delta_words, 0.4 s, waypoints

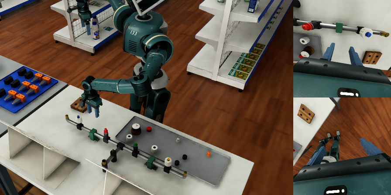R -381 902 1747, 0 100 0, -44 0 90, 110. L -282 1132 1202, 0 100 0, -79 0 61, 46. Base. Camera 2127, 1 65 76, 100 -1 0

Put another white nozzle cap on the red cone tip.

R up 1 L right 147 down 58 near 37 ccw 24 B500500500
